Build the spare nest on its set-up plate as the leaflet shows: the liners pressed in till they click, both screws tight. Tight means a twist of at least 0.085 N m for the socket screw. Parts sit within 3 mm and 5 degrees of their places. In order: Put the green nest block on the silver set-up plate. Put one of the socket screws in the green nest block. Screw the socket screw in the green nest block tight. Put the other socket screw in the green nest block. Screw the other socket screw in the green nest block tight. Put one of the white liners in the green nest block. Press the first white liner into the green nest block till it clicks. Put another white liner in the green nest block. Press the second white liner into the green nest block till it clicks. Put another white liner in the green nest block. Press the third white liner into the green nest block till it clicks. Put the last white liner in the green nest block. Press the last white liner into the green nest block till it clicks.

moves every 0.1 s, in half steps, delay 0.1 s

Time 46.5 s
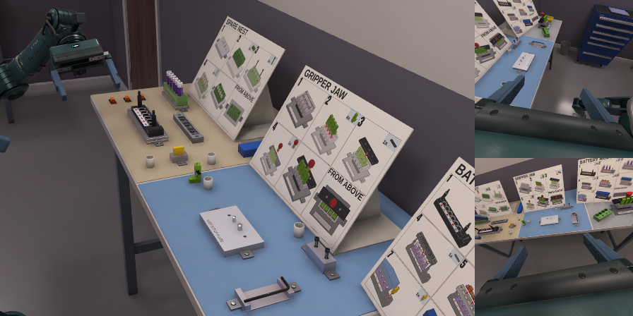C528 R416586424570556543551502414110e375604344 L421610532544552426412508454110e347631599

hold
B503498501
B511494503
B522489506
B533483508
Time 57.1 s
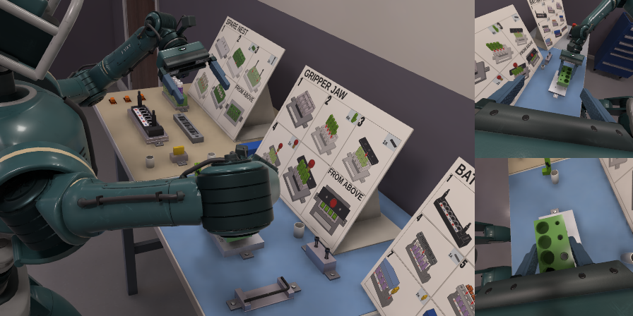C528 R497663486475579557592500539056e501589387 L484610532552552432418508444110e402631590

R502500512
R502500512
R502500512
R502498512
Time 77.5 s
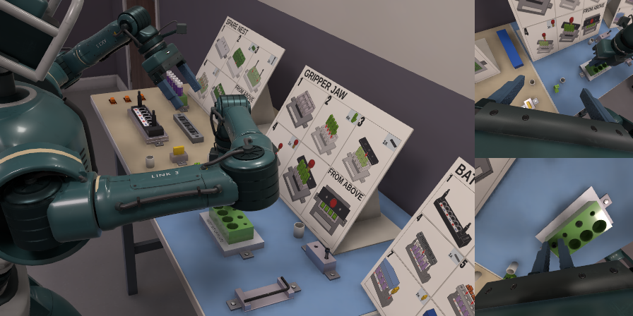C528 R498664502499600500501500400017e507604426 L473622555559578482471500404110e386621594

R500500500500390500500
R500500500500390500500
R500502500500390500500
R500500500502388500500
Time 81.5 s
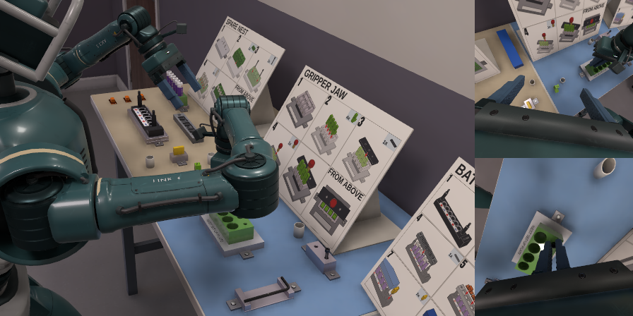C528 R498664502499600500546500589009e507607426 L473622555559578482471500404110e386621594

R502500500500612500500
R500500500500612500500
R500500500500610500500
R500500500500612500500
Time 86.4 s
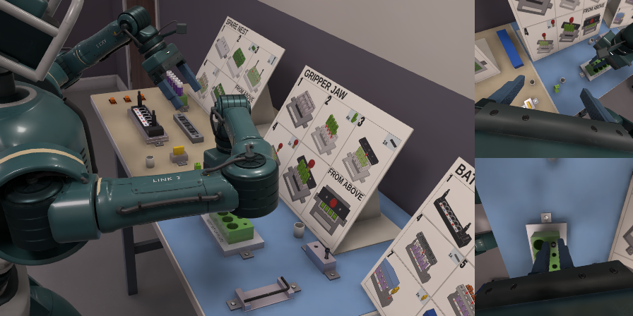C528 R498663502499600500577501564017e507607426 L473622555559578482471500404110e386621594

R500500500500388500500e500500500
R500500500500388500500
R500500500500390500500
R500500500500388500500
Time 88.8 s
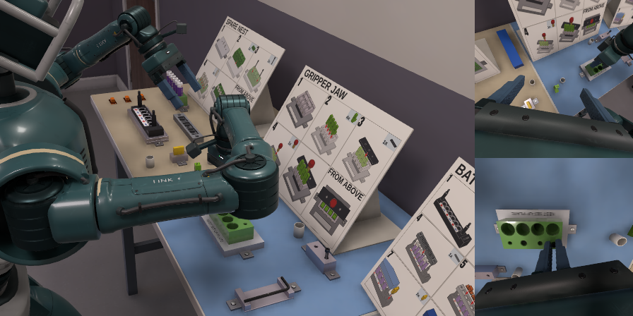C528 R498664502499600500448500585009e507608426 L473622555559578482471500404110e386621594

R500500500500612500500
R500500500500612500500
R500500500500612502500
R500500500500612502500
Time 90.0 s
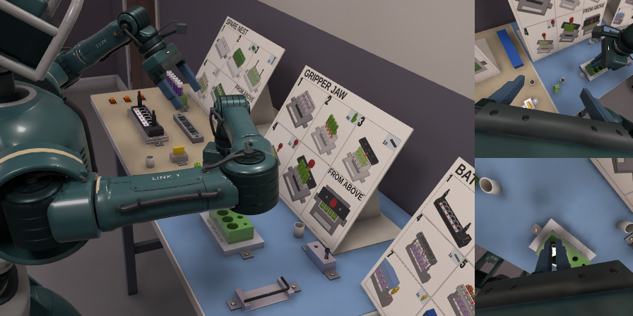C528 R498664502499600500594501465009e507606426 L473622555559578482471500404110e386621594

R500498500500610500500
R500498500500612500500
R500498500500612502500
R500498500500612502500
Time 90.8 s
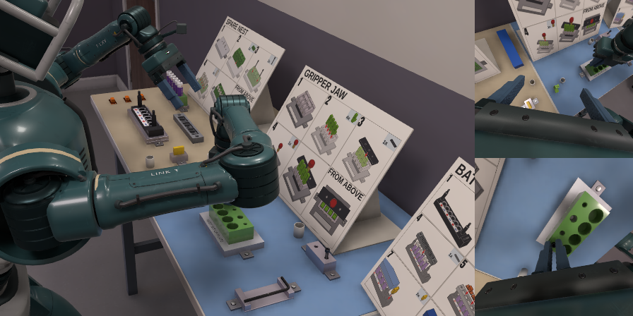C528 R498664502499600500459500409009e506603427 L473622555559578482471500404110e386621594

R500498500500612500500
R500498500500586500500
R500498500500544500500
hold
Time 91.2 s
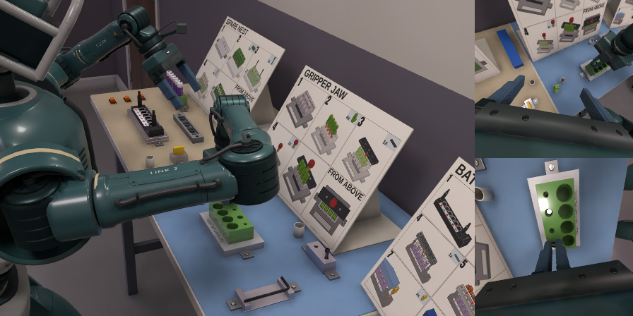C528 R498664501500600500410500456009e506602427 L473622555559578482471500404110e386621594

hold
R500498500500500500510
R500498500500500500508
hold
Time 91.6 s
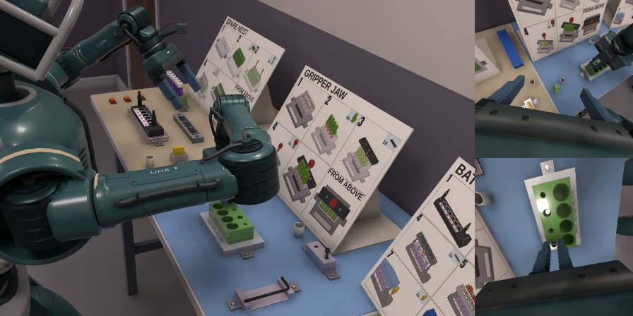C528 R498663502500600500409500458019e506602427 L473622555559578482471500404110e386621594

hold
R500500500500492500500
R500500500500454500500
R500500500500414500500
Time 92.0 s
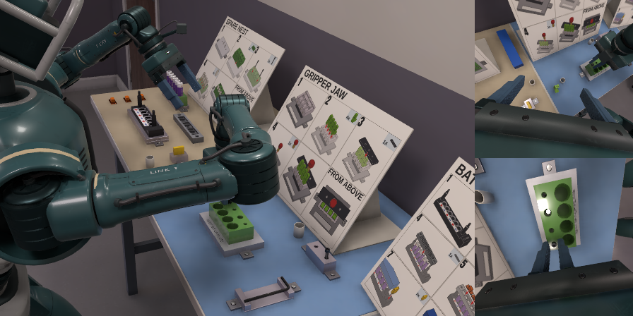C528 R498663502500600500412500452017e506602427 L473622555559578482471500404110e386621594

R500502500500394500500
R500502500500388500500
R500500500500388500500
R500500500500388500500
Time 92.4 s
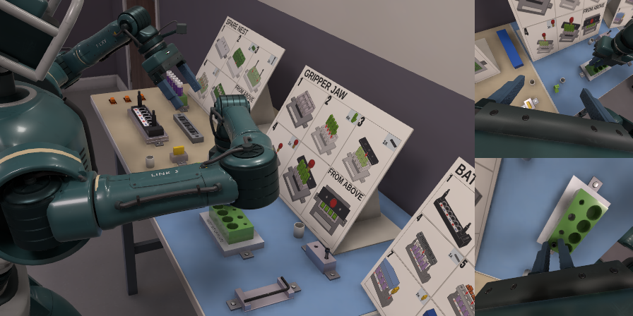C528 R498664502499600500471500404017e506603426 L473622555559578482471500404110e386621594

R500500500500388500500
R500500500500388498500
R500500500502390498500
R500500500500388500500
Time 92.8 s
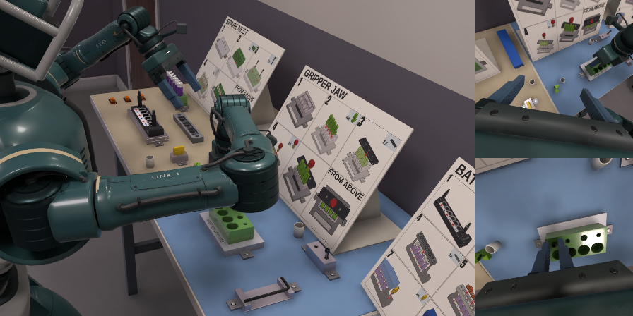C528 R498663502500600500550500414017e507605427 L473622555559578482471500404110e386621594

R500500500500390500500
R500500500500388500500
R500500500500388500500e500500500
R500500500500388500500
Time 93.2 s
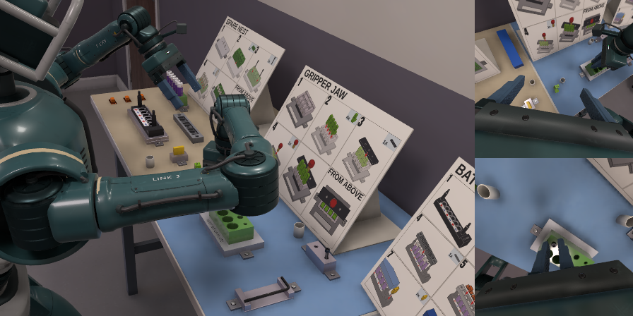C528 R498663502499600500597501478017e507606427 L473622555559578482471500404110e386621594

R500500500500388500500
R500500500500388500500
R500500500502390500500
R500500500502388500500
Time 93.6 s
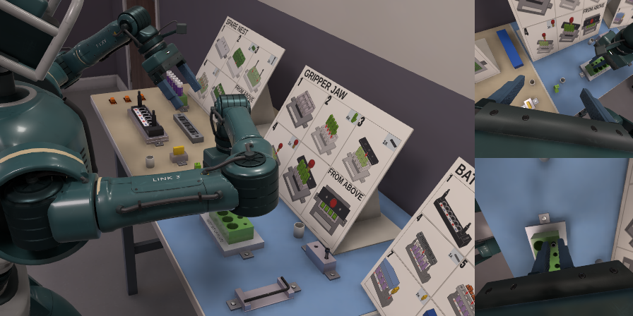C528 R498663502499600500583501556017e507607427 L473622555559578482471500404110e386621594

R500500500500388500500
R500500500500390498500
R500500500500390498500
R500500500500390500500
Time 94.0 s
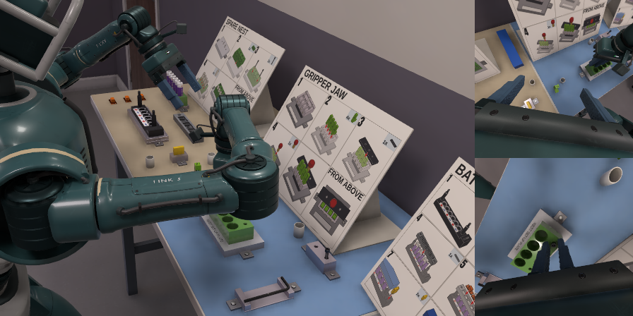C528 R498663502500600500515500599017e507608426 L473622555559578482471500404110e386621594

R500500500500390500500
R500500500500388500500e500498500
R500500500500388500500
R500500500500388500500
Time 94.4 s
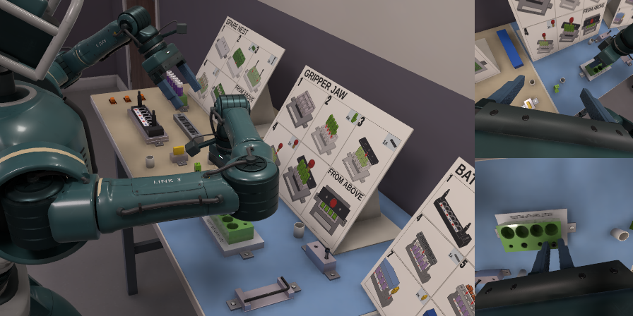C528 R498663502499600500438499578017e507608426 L473622555559578482471500404110e386620594

R500502500500390498500
R500500500500396498500
R500500500500434500500
R500500500500476500500
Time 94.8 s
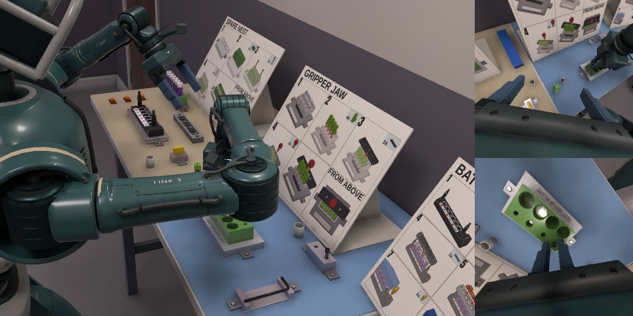C528 R498663502500600500401500514017e507609426 L473622555559578482471500404110e385620594

R500500500500496500500
R500500500500500500483
hold
hold
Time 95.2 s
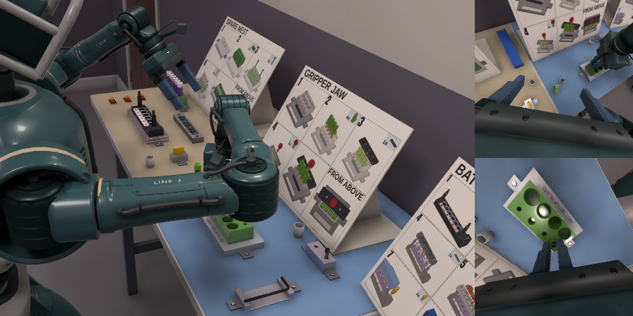C528 R498664502499600500400499509010e507609426 L473622555559578482471500404110e385620594

hold
R500500500500508500500
R500500500500546500500
R500500500500586500500
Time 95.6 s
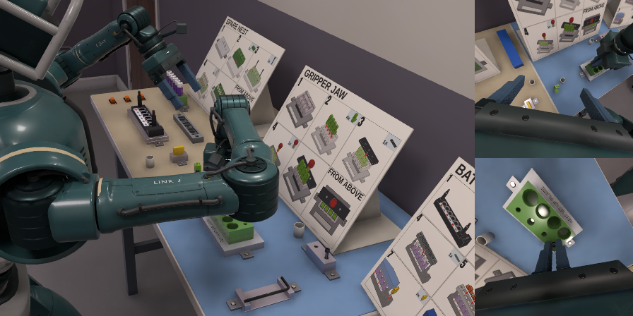C528 R498664502499600500401499515009e507609426 L473622555559578482471500404110e385620594

R500500500500608500500
R500500500500612500500
R500500500500612500500e500490498
R500500500500612502500
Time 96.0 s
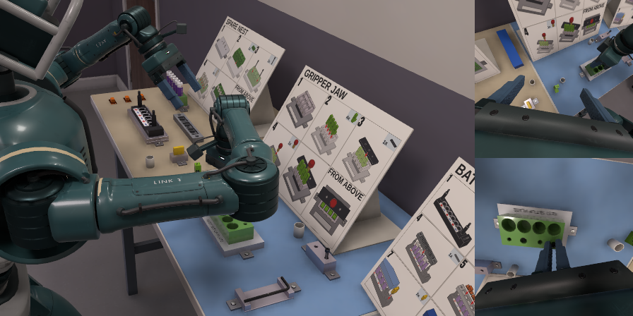C528 R498664502500600500440500580009e507609426 L473622555559578482471500404110e385620594

R500500500500612502500
R500500500500610500500
R500500500500610500500
R500500500500612500500
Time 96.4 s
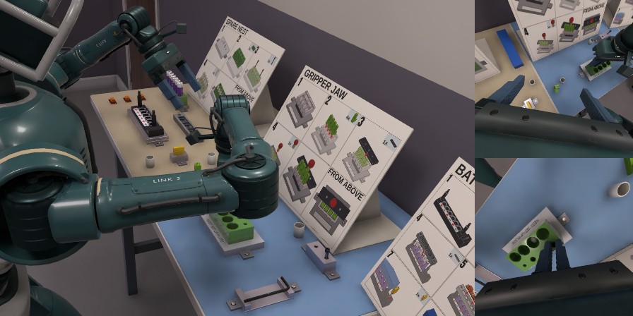C528 R498664502500600500517500599009e507608426 L473622555559578482471500404110e386621594

R500498500500612500500
R500498500500612500500
R500498500500614500500
R500498500500612502500
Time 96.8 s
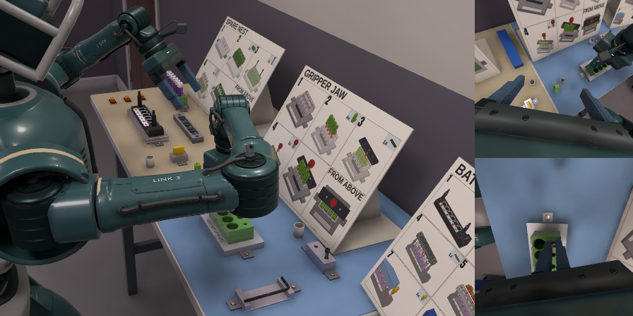C528 R498664502500600500584500554009e507607426 L473622555559578482471500404110e386621594

R500498500500610502500
R500498500500612500500e500490498
R500498500500612500500
R500498500500610500500
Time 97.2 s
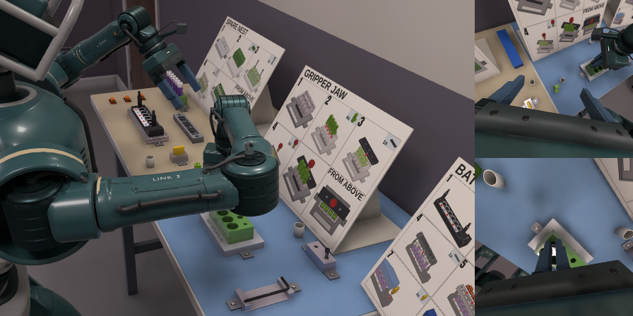C528 R498664502499600500597501474009e507606426 L473622555559578482471500404110e386621594

R500498500500610500500
R500498500500610500500
R500498500500612502500
R500498500500612502500
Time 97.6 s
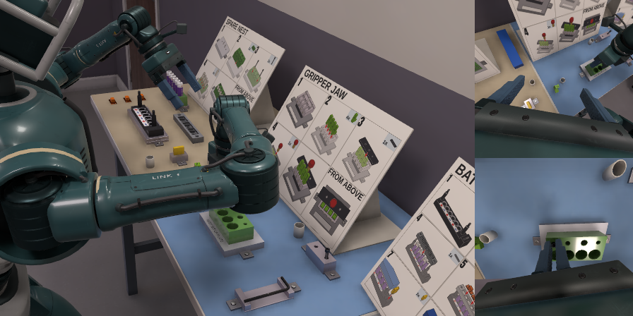C528 R498664502500600500548500412009e507605426 L473622555559578482471500404110e386620594

R500498500500614502500e498488502
R500498500498612500500
R500498500498612500500
R500498500500612500500
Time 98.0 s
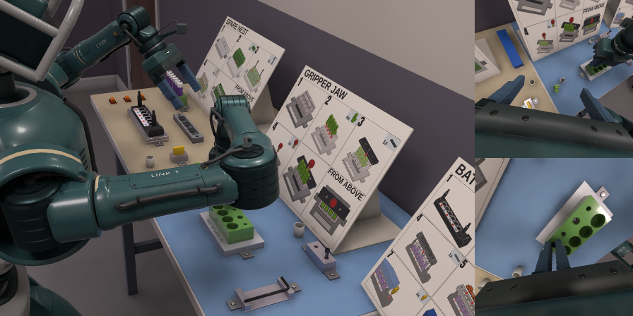C528 R498664502499600500468499405009e506604426 L473622555559578482471500404110e386621594

R500498500500612500500
R500498500500604500500
R500498500500566500500
R500498502500524500500
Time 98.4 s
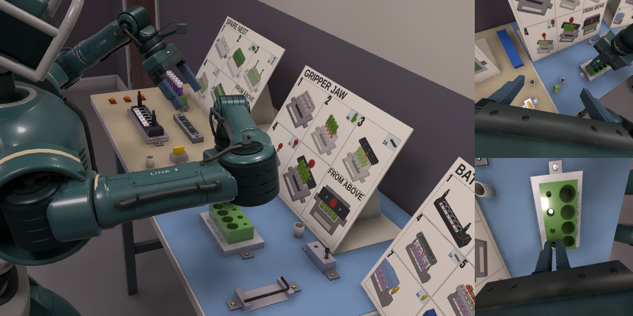C528 R498664501500600500412500453009e506602427 L473622555559578482471500404110e386621594

hold
hold
R500498500500500500510
R500498500500500500508
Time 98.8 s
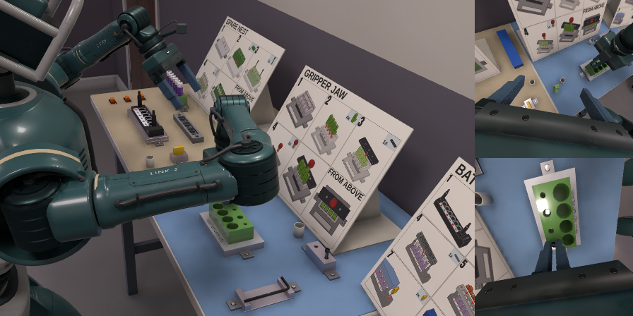C528 R498664501500600499409499458009e506602427 L473622555559578482471500404110e386621594

R500498500
hold
R500500500500492500500
R500500500500454500500
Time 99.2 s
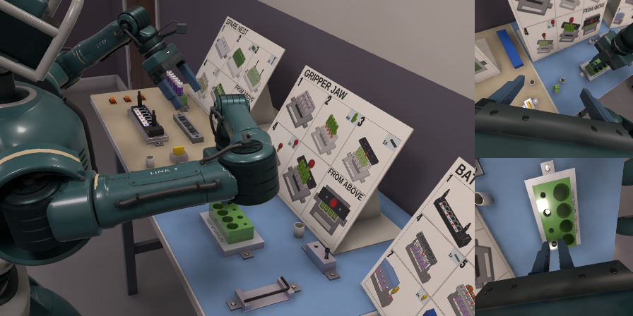C528 R498663502500600500410499457017e506602427 L473622555559578482471500404110e386621594

R500502500500412500500
R500502500500392500500
R500500500500388500500
R500500500500388500500
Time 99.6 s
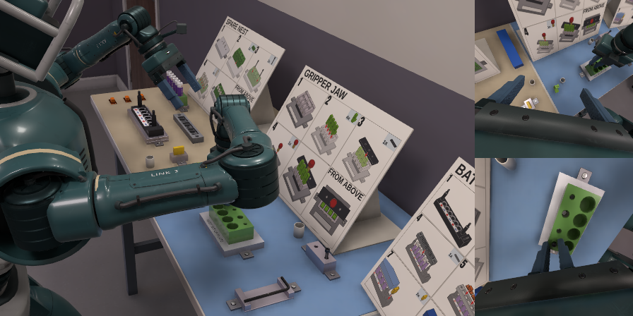C528 R498664502499600500452499412017e506603427 L473622555559578482471500404110e386621594

R500500500500390500500
R500500500502388500500
R500500500502388500500
R500500498500388498500e500498500
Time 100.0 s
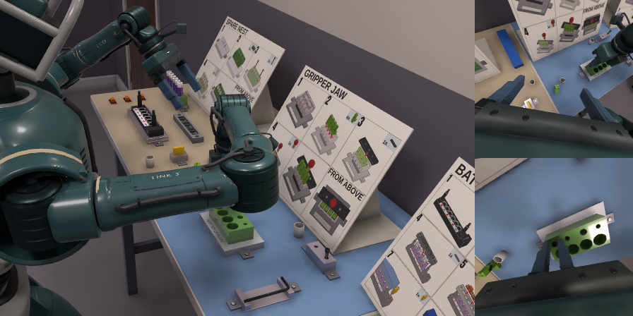C528 R498663502499600500532500405017e507605427 L473622555559578482471500404110e386621594

R500500500500388498500
R500500500500386500500
R500500500500390500500
R500500500500388500500
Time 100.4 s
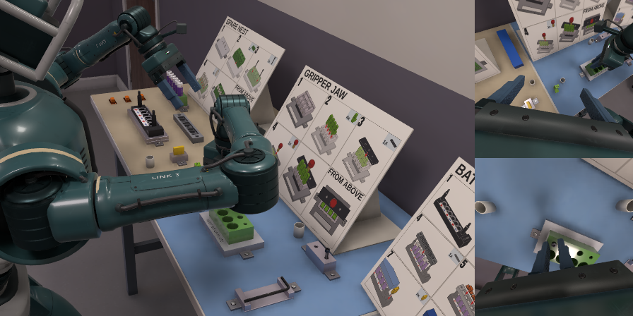C528 R498664502499600500591501459017e507606427 L473622555559578482471500404110e386621594

R500500500500388500500
R500500500500388500500
R500500500500390500500
R500500500500390500500
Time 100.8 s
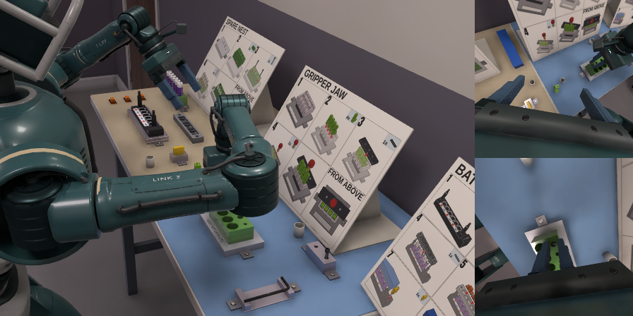C528 R498663502499600500592501539017e507607427 L473622555559578482471500404110e386621594

R500500500502390500500
R500500500502390500500
R500500500500390500500
R500500500500390498500e500498500
